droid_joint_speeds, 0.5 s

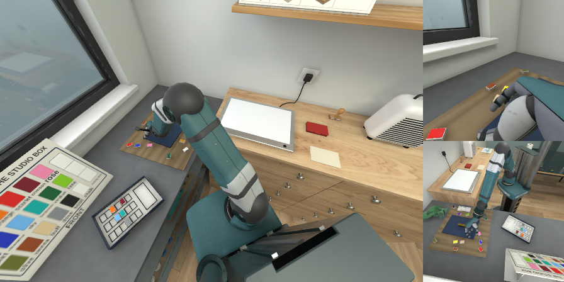R joints -25 40 107 -18 57, 633 313 63, 16 64 -75, 96 -29 -4, 22, tips 15 21 124, 15 73 125, 7 43 74. Torso joints 568. Base. Camera 8 146 710, 54 -22 -81, -37 -93 0

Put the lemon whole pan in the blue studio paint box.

[0.18, 0.31, -0.51, 0.15, -0.02, 0.76, 0.000, 0.000, 0.000, 0.000, 0.000, 0.000, 0.000, 0.000, 0.000, 0.000, 0.000, 0.000, 0.000]
